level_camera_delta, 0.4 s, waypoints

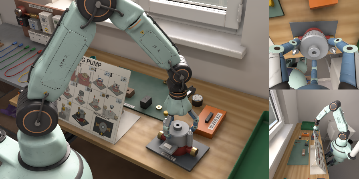R 101 821 867, 0 100 0, 32 0 -95, 88, tips 0 -52 146, 46 26 146, -44 26 146. Base. Camera 936, -4 59 80, 100 7 0

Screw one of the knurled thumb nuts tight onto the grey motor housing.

R499442500500500500513t500493500i505503500m494503500 B500500500
